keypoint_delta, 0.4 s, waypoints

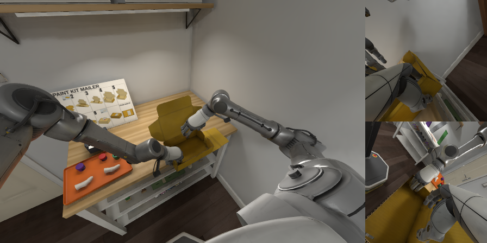R 57 523 480, -10 95 29, -88 5 -48, 63, tips 12 11 134, 25 90 135, 7 91 136, -11 91 131. L -46 633 361, -11 98 18, -93 -3 -38, 3, tips 17 -39 132, 23 -60 134, 6 -57 134, -11 -56 132. Base. Camera 1458, 0 68 74, 100 0 0

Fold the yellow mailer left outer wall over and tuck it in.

R412513486525508458534511462t500500500i500500500m500499500r500500500 L500501499505500502496500499t493470486i498517492m499513492r500501500 B500500500
